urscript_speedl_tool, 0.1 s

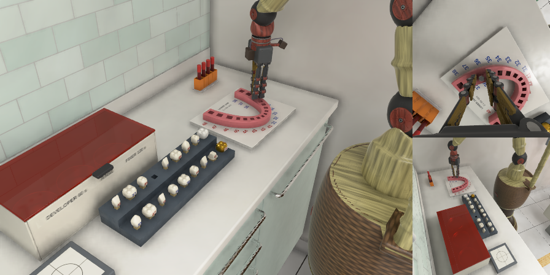R 181 644 1195, 0 100 0, 32 0 -95, 25. Camera 710, 0 58 82, 100 0 0

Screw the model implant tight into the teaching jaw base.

speedl(in_tool([0.000, 0.000, 0.000, 0.00, 0.00, 0.00]), a=5)
rq_move(254)
